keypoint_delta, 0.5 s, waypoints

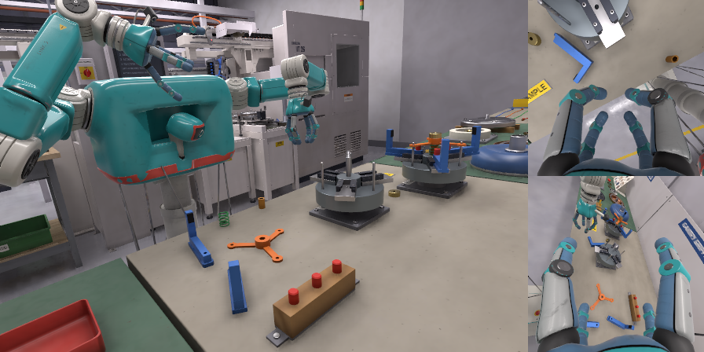R -157 -69 678, 86 46 23, 18 15 -97, 126, tips 0 -73 123, 72 0 123, 0 72 123, -72 0 123. L 108 153 911, 5 99 -14, -58 -9 -81, 38, tips 0 26 123, 26 0 123, 0 -26 123, -26 0 123. Base. Camera 330, -2 27 96, 100 9 0

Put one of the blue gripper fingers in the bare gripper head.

L559540526497474447436504471t500500500i501500500m500500500r500500500 B500500500
